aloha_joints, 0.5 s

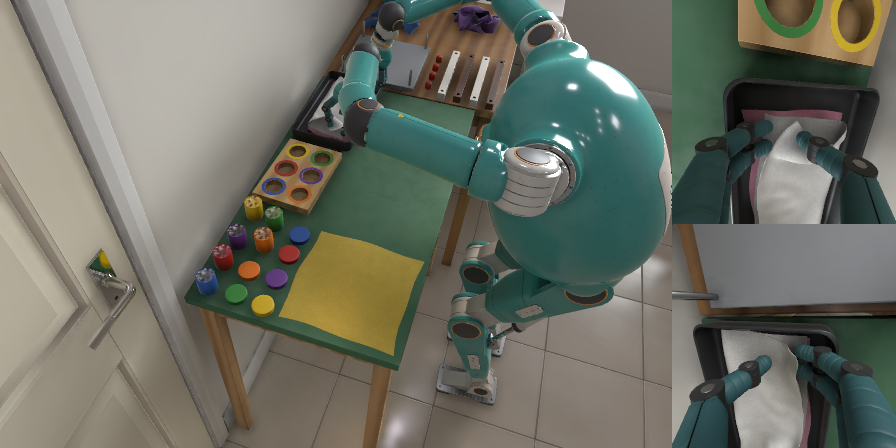R joints 84 84 -62 109 77 -71 -131, 545 -319 38, 28 0 -96, -96 -1 -28, 24, tips 0 -22 145, 12 20 146, -12 19 146. L joints 116 18 -83 71 76 -79 -99, 554 -118 35, 27 0 -96, 96 0 27, 25, tips 0 22 145, 12 -20 146, -12 -20 146. Torso joints 387. Base. Camera 181 1010 1009, 21 -62 -76, -94 -33 1
[2.028, 0.306, -1.444, 1.242, 1.331, -1.382, -1.731, 0.20, 0.000, 0.022, 0.145, 0.012, -0.020, 0.146, -0.012, -0.020, 0.146, 1.460, 1.467, -1.077, 1.910, 1.347, -1.235, -2.291, 0.19, 0.000, -0.022, 0.145, 0.012, 0.020, 0.146, -0.012, 0.019, 0.146, 0.387, 0.000, 0.000, 0.000]

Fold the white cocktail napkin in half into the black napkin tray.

[2.047, 0.325, -1.407, 1.263, 1.390, -1.434, -1.745, 0.19, 0.000, 0.021, 0.145, 0.012, -0.019, 0.146, -0.012, -0.020, 0.146, 1.492, 1.484, -1.058, 1.909, 1.428, -1.300, -2.320, 0.20, 0.000, -0.022, 0.145, 0.012, 0.020, 0.146, -0.012, 0.022, 0.147, 0.387, 0.000, 0.000, 0.000]
